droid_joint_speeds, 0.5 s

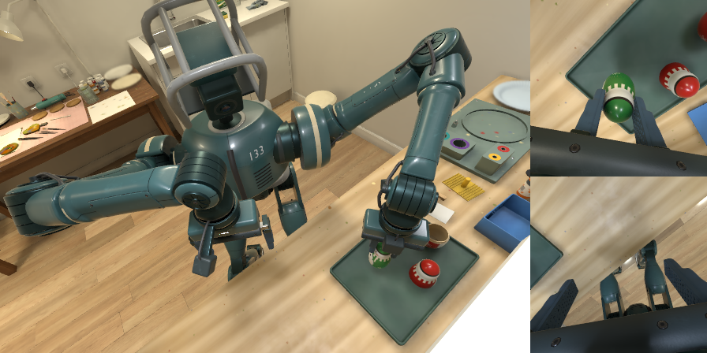R joints 127 15 -89 94 -54 97 -98, 353 1 1048, 0 0 -100, 0 -100 0, 110. L joints -14 130 16 121 -55 70 10, 357 305 919, 0 -1 -100, 44 90 -1, 35. Torso joints 250. Base. Camera 573 100 1485, -67 -5 -74, 12 98 -17

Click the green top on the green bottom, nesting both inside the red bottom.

[0.00, 0.00, 0.00, 0.00, 0.00, 0.00, 0.00, 0.00, 0.51, 0.06, -0.76, -0.07, 0.08, -0.07, 1.34, 0.73, 0.000, 0.000, 0.000, 0.000]
